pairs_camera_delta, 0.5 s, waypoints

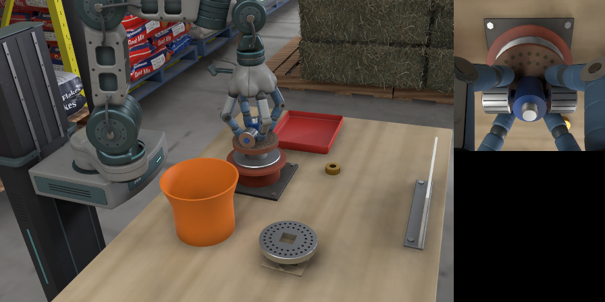R 65 -53 1052, 8 87 49, 94 -23 25, 54, tips 0 -36 156, 37 0 156, 0 37 157, -37 0 157. Base. Camera 605, -8 -87 -48

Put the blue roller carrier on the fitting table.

position x=-3 y=-50 z=-29 grip=-15 thumb thumb_x=+0 thumb_y=+29 thumb_z=-13 index index_x=-42 index_y=+0 index_z=-23 middle middle_x=+0 middle_y=-42 middle_z=-24 ring ring_x=+43 ring_y=+0 ring_z=-24 | base forward=+0 left=+0 turn_left=+0.0
